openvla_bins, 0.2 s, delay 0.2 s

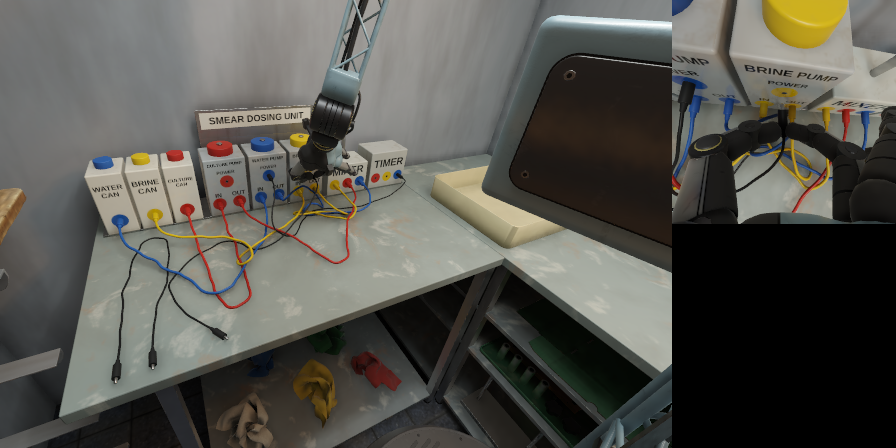R -68 -143 938, -21 33 92, 89 -31 32, 4, tips 0 -16 158, 30 123 158, 0 12 162, -30 123 158. Camera 1332, 7 -82 -56

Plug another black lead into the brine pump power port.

127 126 130 125 134 129 0 128 128 128 128 128 128 128 128 128 128 128 128
